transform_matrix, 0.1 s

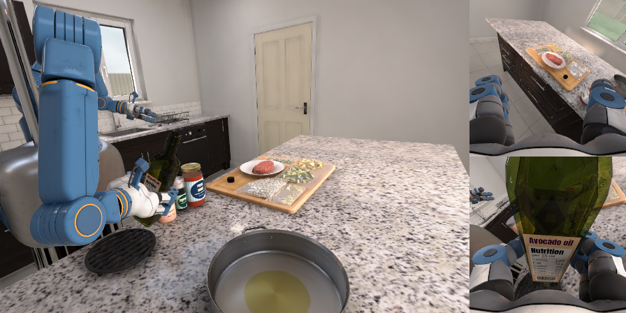R 41 -517 200, 90 38 -21, 24 -84 -49, 48, tips 0 -35 115, 15 36 117, -16 36 117. L 417 19 320, 60 -73 -32, -65 -68 33, 115, tips 0 72 116, 15 -71 117, -15 -71 117. Camera -247 -989 420, 76 59 -29, 59 -80 -7
right matrix: 0.362 0.241 0.901 0.041 -0.392 -0.837 0.381 -0.517 0.846 -0.491 -0.209 0.200; gripper: 0.048; thumb: 0.000 -0.035 0.115; index: 0.015 0.036 0.117; middle: -0.016 0.036 0.117
left matrix: 0.464 -0.649 0.603 0.417 -0.009 -0.684 -0.730 0.019 0.886 0.333 -0.322 0.320; gripper: 0.115; thumb: 0.000 0.072 0.116; index: 0.015 -0.071 0.117; middle: -0.015 -0.071 0.117

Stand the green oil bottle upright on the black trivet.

right matrix: 0.362 0.338 0.869 0.025 -0.247 -0.864 0.439 -0.490 0.899 -0.373 -0.229 0.199; gripper: 0.033; thumb: 0.000 -0.013 0.105; index: 0.015 0.016 0.110; middle: -0.015 0.016 0.110
left matrix: 0.463 -0.650 0.603 0.417 -0.008 -0.683 -0.730 0.019 0.886 0.333 -0.322 0.320
